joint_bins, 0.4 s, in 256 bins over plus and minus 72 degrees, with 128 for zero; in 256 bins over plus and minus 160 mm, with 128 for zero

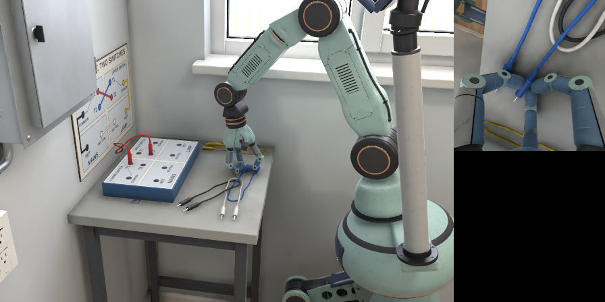R joints 17 10 119 2 50 -9, 325 -110 799, -19 2 -98, 97 -16 -19, 8, tips 0 -17 132, 8 7 129, -6 6 130. Torso joints 108. Base. Camera 167 1156 1465, 15 -89 -43, -99 -17 1

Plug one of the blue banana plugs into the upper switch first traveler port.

128 127 128 128 129 128 0 128 129 127 127 128 128 130 127 127 128 128 128 128
